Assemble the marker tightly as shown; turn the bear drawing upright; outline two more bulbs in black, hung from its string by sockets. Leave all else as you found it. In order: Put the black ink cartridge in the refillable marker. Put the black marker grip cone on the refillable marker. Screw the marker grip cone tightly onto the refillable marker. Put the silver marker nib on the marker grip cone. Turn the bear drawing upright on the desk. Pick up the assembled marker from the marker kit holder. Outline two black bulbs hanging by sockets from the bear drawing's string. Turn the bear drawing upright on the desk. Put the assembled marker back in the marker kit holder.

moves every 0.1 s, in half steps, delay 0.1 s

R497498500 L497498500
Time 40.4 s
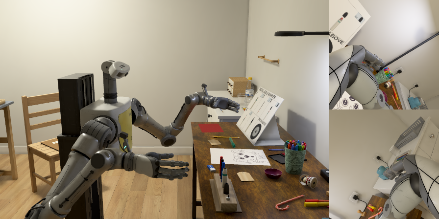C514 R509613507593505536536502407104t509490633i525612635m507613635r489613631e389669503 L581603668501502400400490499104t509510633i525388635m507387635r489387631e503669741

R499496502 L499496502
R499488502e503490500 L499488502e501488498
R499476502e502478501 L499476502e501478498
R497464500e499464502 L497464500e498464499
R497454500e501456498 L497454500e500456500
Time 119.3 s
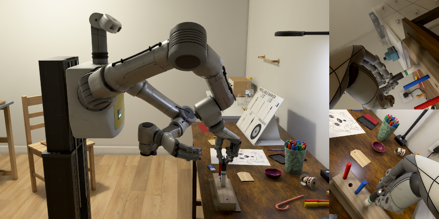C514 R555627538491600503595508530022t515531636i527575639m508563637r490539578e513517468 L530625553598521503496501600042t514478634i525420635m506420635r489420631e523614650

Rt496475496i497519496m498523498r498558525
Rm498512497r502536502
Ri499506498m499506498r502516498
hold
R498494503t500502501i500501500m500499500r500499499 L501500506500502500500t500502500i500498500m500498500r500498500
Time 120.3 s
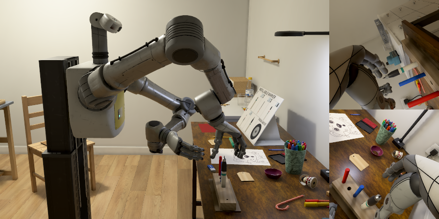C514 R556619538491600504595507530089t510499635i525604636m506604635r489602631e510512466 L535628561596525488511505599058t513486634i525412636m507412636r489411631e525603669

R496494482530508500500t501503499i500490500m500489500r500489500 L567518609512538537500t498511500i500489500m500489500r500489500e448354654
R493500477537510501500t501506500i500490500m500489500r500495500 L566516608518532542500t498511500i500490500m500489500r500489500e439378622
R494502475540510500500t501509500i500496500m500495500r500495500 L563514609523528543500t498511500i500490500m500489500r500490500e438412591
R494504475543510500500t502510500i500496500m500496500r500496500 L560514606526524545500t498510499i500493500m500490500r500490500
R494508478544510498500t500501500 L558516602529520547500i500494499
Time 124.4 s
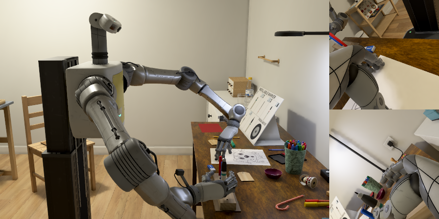C514 R550635524538495592592500462054t513516634i525586635m506586636r489586631e476585434 L573660636499600498560503580104t509512632i525388635m506388635r489387631e527569688

L453514502503520500500t501495501m501500502
L445514506503526500500
L441512511503536500500m502500502
L448514518504540501500m503501501
L458514526504542501500m503502501
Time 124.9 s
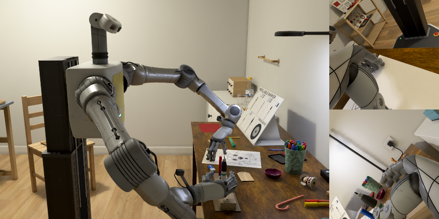C514 R550635524538495592592500462054t513516634i525586635m506586636r489586631e476585434 L564659636499600497574503567104t509509632i525388635m504385635r489387631e525566691

L471514528504542501500m504503501
L480514530504542501500m504504502
L488514526504540501500m504504502
L493514525504536501500
L499514522503532500500m504505501
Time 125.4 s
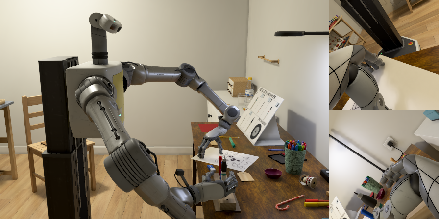C514 R550635524538495592592500462054t513516634i525586635m506586636r489586631e476585434 L558659641498600498593503537104t509509632i525388635m506385635r489387631e527564689

L502514517503532500500m503506501
L511514509503534500500t500498501
L520514500503538500500m501507501
L526512492503542500500m501508501
L527512491503540500500m500508501
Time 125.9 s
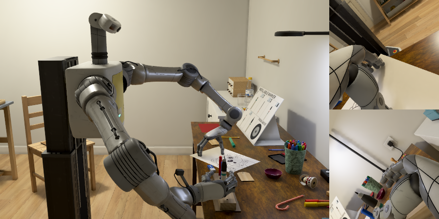C514 R550635524538495592592500462054t513516634i525586635m506586636r489586631e477586434 L560659644498600499600502510104t509507633i525388635m508384635r489387631e530564684

L527512491503536500500m500509502
L526512495503534500500
L530512500502532501500m499509502
L537512508500532500500m499510502
L546512512501532498500
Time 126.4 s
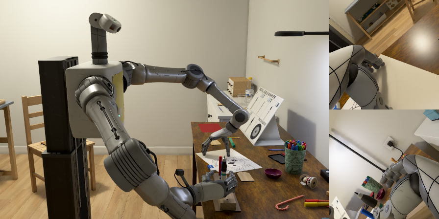C514 R550635524538495592592500462054t513516634i525586635m506586636r489586631e477585434 L567659642498600500598502479104t509508633i525388635m508386635r489387631e535564673

L554512519501530498500
L563512520501528498500m501509501
L569514518501524498500m501509501
L575514514502526497500
L576514516502532497500
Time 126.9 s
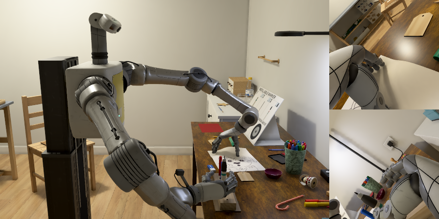C514 R550635524538495592592500462054t513516634i525586635m506586636r489586631e476585434 L581659645497600499590502456103t509507633i525388635m506388635r489387631e539568661

L569514515502538497500
L552512515502540497500
L530512513502540497500m501506502
L511514511502536497500
L493512510502530497500m502505502
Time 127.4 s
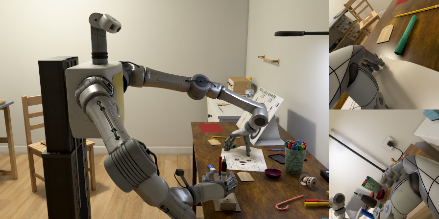C514 R550635524538495592592500462054t513516634i525586635m506586636r489586631e476585434 L596659648497600501572502431102t509507633i525388635m506390635r489387631e541573647

L477512510501524498500m503504501
L466512512498518499500m503502501
L461514515m502498501
L458512518498506499500m500494501
L457512520498508499500m499492501
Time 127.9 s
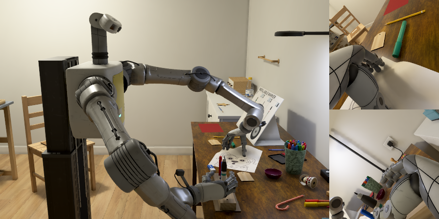C514 R550635524538495592592500462054t513516634i525586635m506586636r489586631e476585434 L591659650498600502558503419101t509509633i525388635m509396635r489387631e541564655

L465512516498514499500m499491501
L480512510497524500500m498492500
L495512504497526500500m498493500
L503512500497524500500
L504512498498516499500m500497500
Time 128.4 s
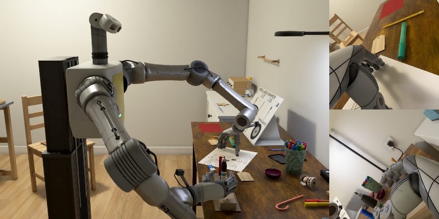C514 R550635524538495592592500462054t513516634i525586635m506586636r489586631e476585434 L586659653499600502546503411104t509509633i525388635m506387635r489387631e540558662

hold
Lt500499500
Lm501500501
Lm502501501
Lm502502501
hold
Lm502503501
hold
Lm502504501
L497512500500502500500m502504501
Lm502505501
